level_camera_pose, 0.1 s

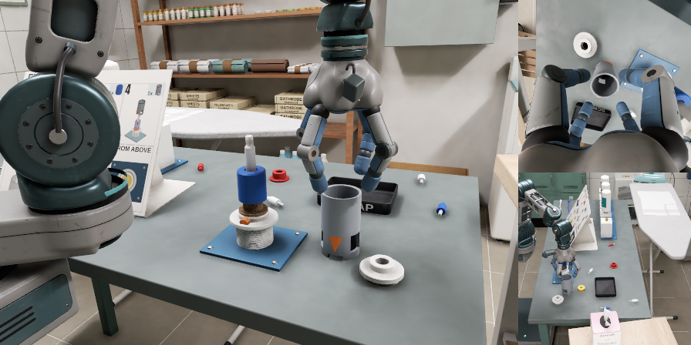R 111 197 540, 1 100 0, -65 0 76, 72, tips 0 -45 158, 45 0 158, 0 46 158, -45 0 158. Base. Camera 328, -2 33 94, 100 5 0
R528549385501600500435500576072t500500500i500500500m500500500r500500500 B500500500

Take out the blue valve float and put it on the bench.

R521538387500600500436500577071
